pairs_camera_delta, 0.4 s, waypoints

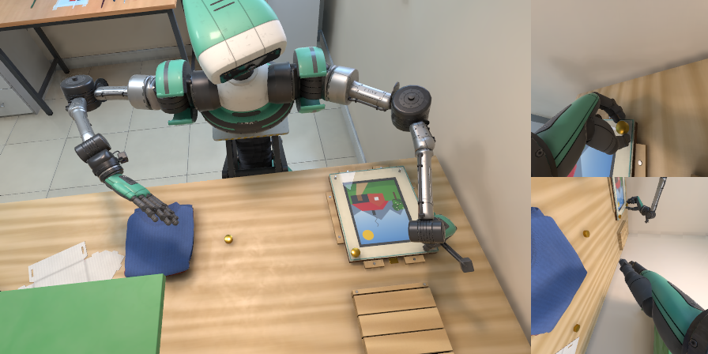R -327 125 829, -3 99 10, 99 4 -12, 30, tips 55 104 74, 27 144 97, 5 153 102, -18 145 97, -40 123 85. L 468 185 911, 8 56 83, -80 52 -28, 29, tips 15 -25 125, 24 -69 126, 6 -69 125, -10 -40 66, -21 -39 60. Base. Camera 922, -6 -56 -82

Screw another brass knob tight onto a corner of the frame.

R: position x=+0 y=+0 z=+0 grip=+1 thumb thumb_x=+0 thumb_y=+0 thumb_z=+0 index index_x=+0 index_y=+0 index_z=+0 middle middle_x=+0 middle_y=+0 middle_z=+0 ring ring_x=+0 ring_y=-1 ring_z=+0 little little_x=+0 little_y=+1 little_z=-1 | L: position x=+0 y=+0 z=+0 rotation rx=+0.5 ry=+3.7 rz=+5.9 grip=-12 thumb thumb_x=+0 thumb_y=-3 thumb_z=-1 index index_x=+0 index_y=+10 index_z=-1 middle middle_x=+0 middle_y=+8 middle_z=+0 ring ring_x=+0 ring_y=+0 ring_z=+0 little little_x=+0 little_y=+0 little_z=+0 | base forward=+0 left=+0 turn_left=+0.0
